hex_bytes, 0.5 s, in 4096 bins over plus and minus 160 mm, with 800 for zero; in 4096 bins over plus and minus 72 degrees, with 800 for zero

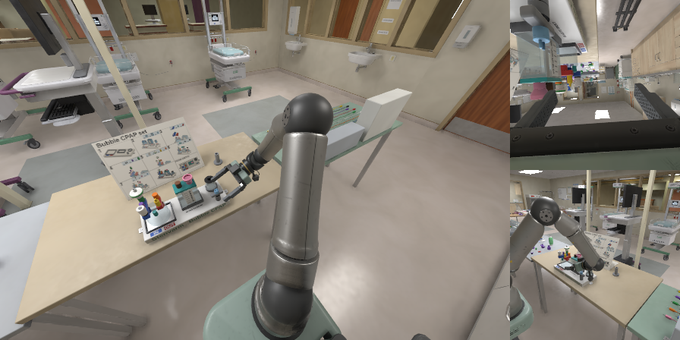R -141 529 443, -78 39 -48, 53 1 -85, 110. Base. Camera 707, 0 69 72, 100 0 0

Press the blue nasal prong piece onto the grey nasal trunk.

7EC81A7F980080080000F800800800
